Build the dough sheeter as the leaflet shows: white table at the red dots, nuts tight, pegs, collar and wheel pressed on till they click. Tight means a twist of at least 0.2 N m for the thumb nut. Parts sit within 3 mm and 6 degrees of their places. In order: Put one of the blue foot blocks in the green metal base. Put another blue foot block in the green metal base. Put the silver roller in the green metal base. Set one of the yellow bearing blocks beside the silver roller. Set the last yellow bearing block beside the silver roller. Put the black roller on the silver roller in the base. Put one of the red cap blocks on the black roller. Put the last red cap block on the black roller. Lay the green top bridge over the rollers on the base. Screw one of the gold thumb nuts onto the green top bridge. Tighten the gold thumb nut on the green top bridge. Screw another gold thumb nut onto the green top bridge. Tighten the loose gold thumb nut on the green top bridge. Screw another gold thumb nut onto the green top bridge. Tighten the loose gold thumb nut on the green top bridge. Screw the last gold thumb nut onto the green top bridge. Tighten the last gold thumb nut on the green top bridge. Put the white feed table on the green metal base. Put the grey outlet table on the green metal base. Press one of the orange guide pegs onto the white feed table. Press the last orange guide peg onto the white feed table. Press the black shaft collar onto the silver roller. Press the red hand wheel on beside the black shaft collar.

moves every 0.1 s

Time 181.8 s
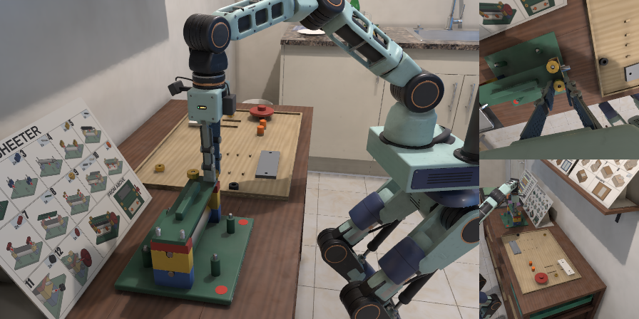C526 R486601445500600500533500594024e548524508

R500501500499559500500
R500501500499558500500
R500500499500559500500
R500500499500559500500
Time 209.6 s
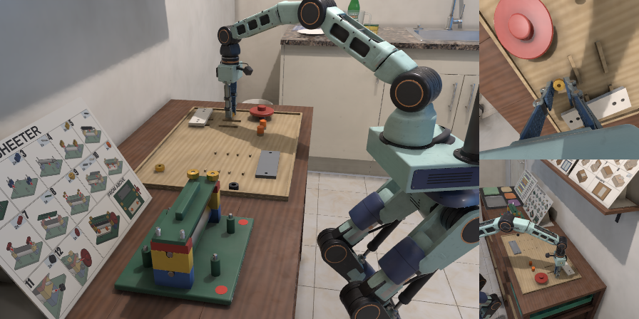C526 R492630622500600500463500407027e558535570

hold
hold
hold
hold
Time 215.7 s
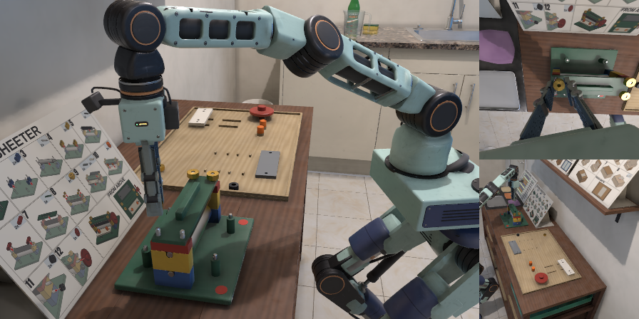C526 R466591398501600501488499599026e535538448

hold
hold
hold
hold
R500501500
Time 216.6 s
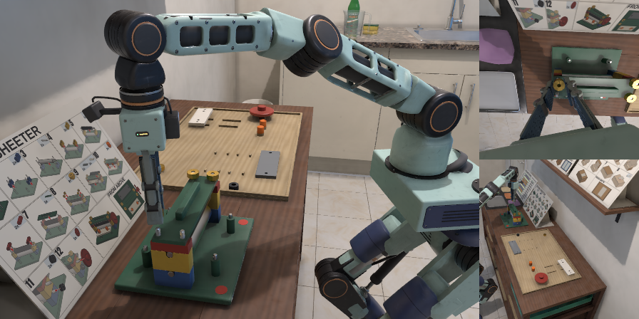C526 R466594397501600501488499599026e535537449

R502511497
R501507499
R499505500
R500505500
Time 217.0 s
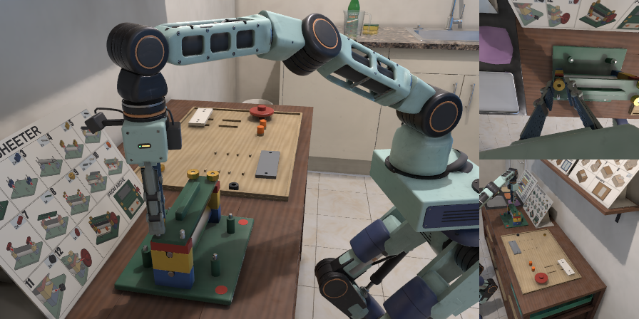C526 R466599396501600501488500599026e534537450

R500504500
hold
hold
R500502500
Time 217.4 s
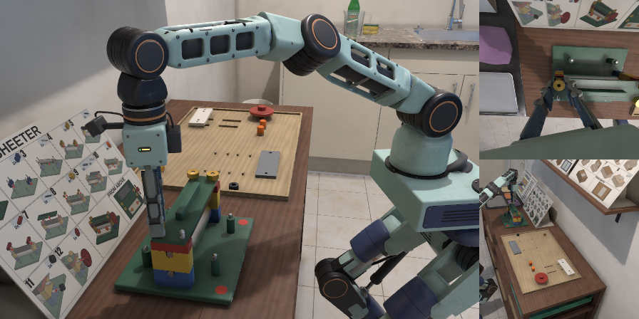C526 R466600396501600501488500599026e534537450

R500504500
hold
R500502500500502500500
R500502500500518500500
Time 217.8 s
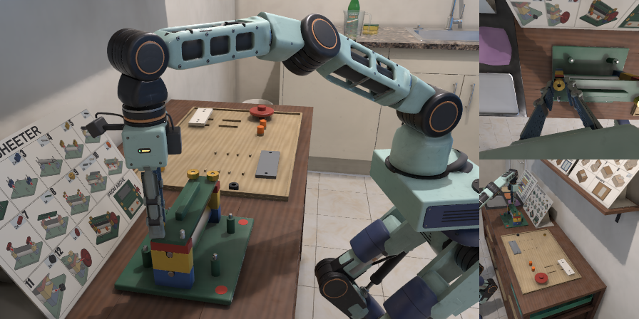C526 R466600396501600500493500600026e534537450

R500502499500536500500
R500502499500549500500
R500502499500556500500
R500502499500558500500
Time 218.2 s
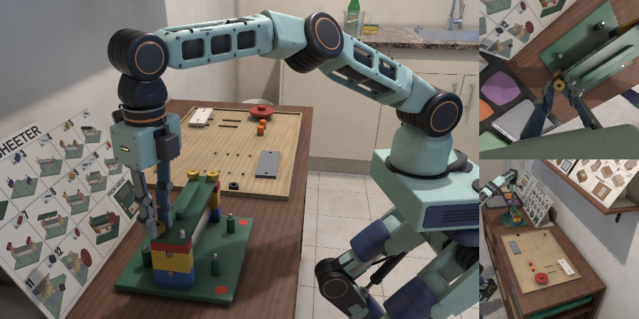C526 R466600396501600500562499579026e535536449

R500502499499560500500
R500502499499559500500
R499502499500560500500
R499502499500559500500
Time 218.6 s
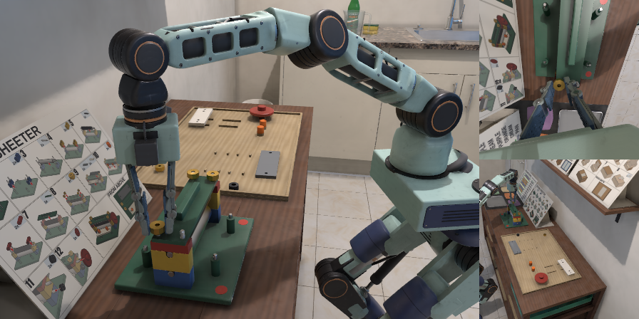C526 R466600396500600500600500502026e537534447

R499502499500560500500
R499502499499559500500
R499502499499561500500
R499502499500560500500e502499497
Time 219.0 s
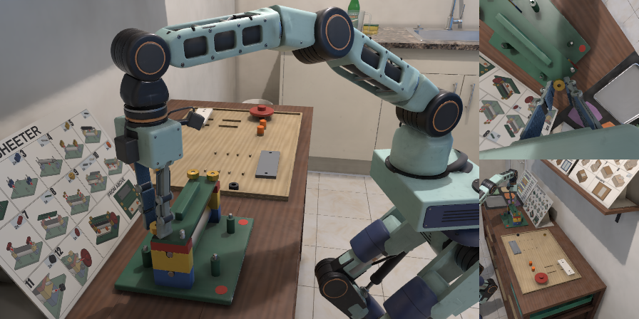C526 R466600396500600500566500425026e539533446

R499502499500560500500
R499502500499560500500
R499502500499559500500
R499502500499559500500
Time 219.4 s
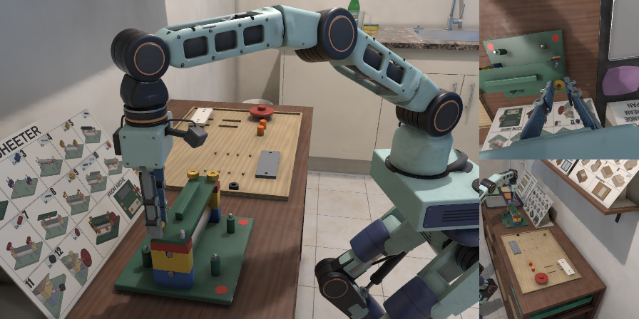C526 R466601396500600500484500401026e540532444

R499502500499560500500
R499502500499559500500
R499502500500560500500
R500502500500560500500
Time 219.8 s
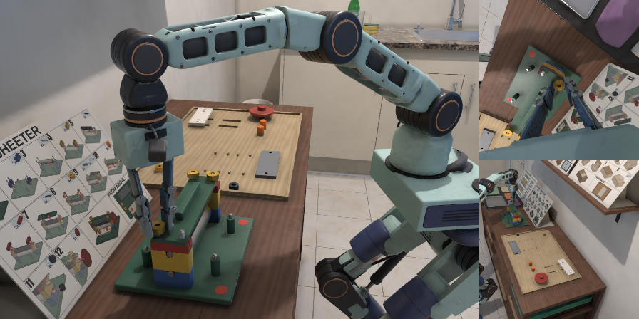C526 R466601396500600500414500450026e541532441

R500502500500560500500
R500502500500559500500
R500502500500559500500
R500502500500553500500
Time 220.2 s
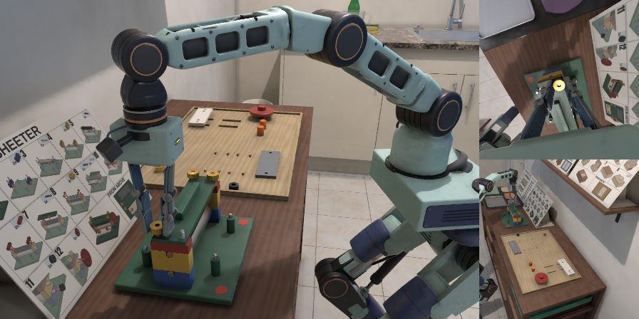C526 R466601396500600500406500533026e543532439

R500502500500545500514
R500501500500527500511
hold
hold
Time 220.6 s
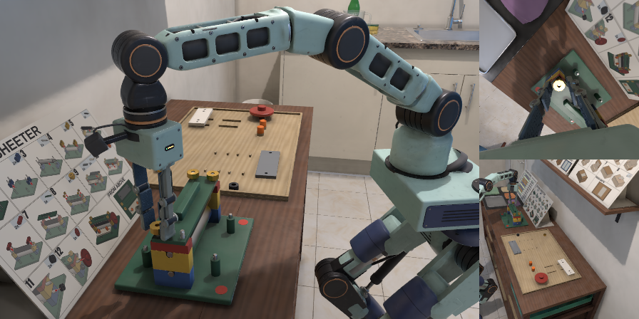C526 R466601396500600500421500562037e543532437

R500499500
hold
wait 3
R500501500500482500500
R499501499500463500500
